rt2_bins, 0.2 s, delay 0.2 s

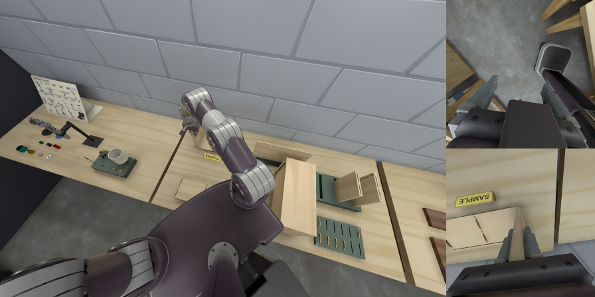R 573 -205 933, 5 -5 -100, 75 66 0, 19. L 105 463 1079, 0 0 -100, 1 -100 0, 94. Base. Head -34 60. Camera -3 -36 1730, 41 -28 -87, -57 -82 0

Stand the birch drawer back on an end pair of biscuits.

0 128 128 124 128 128 128 255 128 128 128 128 128 128 0 128 128 128 128 128
